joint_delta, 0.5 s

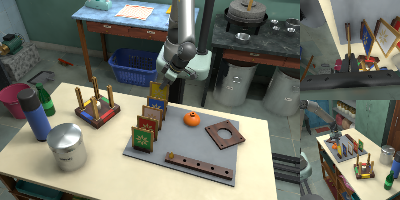R joints -9 15 6 121 -33 54 129, 447 10 165, 3 -42 -91, 100 -3 5, 3. Torso joints 540. Camera 1318 181 884, -71 -19 -67, -26 96 1

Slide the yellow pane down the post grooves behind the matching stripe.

R584400474464527519196498
